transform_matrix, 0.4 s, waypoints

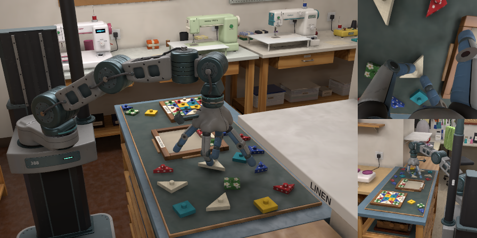R 511 504 42, 0 0 -100, -76 65 0, 21, tips 0 -19 158, 111 0 148, 0 21 158, -113 0 147. Base. Camera 1373 184 547, -89 23 -39, 27 96 -4
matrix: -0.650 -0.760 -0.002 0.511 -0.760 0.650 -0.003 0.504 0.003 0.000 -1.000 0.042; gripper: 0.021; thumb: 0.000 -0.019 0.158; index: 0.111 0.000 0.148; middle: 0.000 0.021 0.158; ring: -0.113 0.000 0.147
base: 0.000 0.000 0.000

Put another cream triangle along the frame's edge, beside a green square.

matrix: -0.514 -0.858 -0.001 0.483 -0.858 0.514 -0.001 0.499 0.002 0.000 -1.000 0.076; gripper: 0.006; thumb: 0.000 -0.014 0.156; index: 0.107 0.000 0.151; middle: 0.000 0.012 0.155; ring: -0.107 0.000 0.151
